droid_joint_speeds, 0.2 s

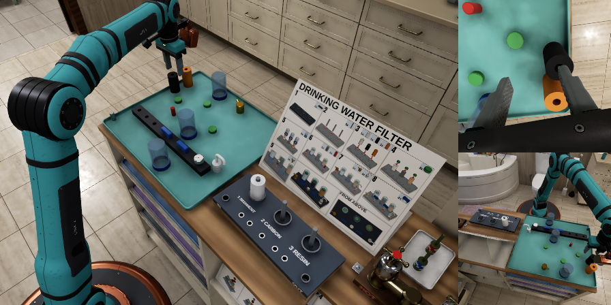R joints -15 19 79 0 82 25, 826 199 127, -1 -1 -100, 17 99 -1, 56. Camera 48 -571 844, 55 38 -74, 54 -84 -3

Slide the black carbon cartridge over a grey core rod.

[-0.06, 0.09, -0.03, 0.00, -0.06, 0.06, 0.49]
